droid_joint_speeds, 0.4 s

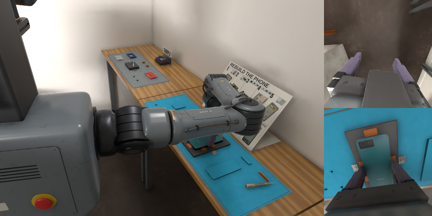R joints 31 87 -38 89 -83 -3 -14, 362 -605 857, 0 0 -100, -97 -26 0, 74. L joints 21 -7 -40 87 26 -110 15, 463 -22 772, 0 0 -100, 0 -100 0, 94. Torso joints 357. Base. Camera -428 -226 1572, 82 -17 -55, -19 -98 3

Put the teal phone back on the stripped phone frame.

[0.00, -0.01, 0.00, -0.02, 0.01, -0.01, -0.01, 0.24, 0.00, 0.00, 0.00, 0.00, 0.00, 0.00, 0.00, 0.00, 0.000, 0.000, 0.000, 0.000]
